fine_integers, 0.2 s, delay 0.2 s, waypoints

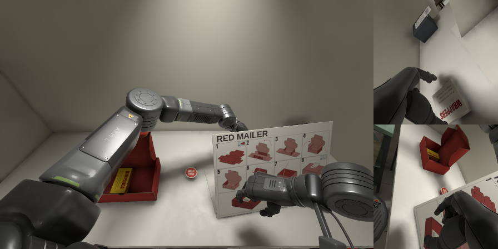R 305 -75 952, 1 1 -100, 18 98 1, 29, tips 15 16 124, 15 77 125, 6 43 74, -9 40 66, -21 39 60. L 627 -4 874, 15 12 -98, -61 79 0, 96, tips 16 11 123, 24 -103 125, 6 -106 125, -10 -40 66, -21 -39 59. Base. Head 22 38. Camera 93 31 1392, 70 30 -64, 38 -93 -2
30516,-7525,95199,2757,31249,105,2883,1509,1631,12408,1483,7695,12498,617,4333,7438,-948,3984,6596,-2129,3869,5967,62746,-360,87377,-9578,27977,993,9600,1554,1140,12322,2387,-10305,12519,647,-10602,12535,-992,-4004,6580,-2146,-3897,5938,0,0,0,3859,6611

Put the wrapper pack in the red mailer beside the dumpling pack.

30567,-7570,95171,2760,31248,68,2855,1519,1608,12409,1483,7698,12497,617,4341,7476,-950,3989,6603,-2115,3860,5963,62852,-213,83778,-9584,27969,977,9600,1548,899,12436,2402,-10209,12553,647,-10261,12536,-994,-4002,6586,-2095,-3901,5910,39,-13,-5,3864,6604
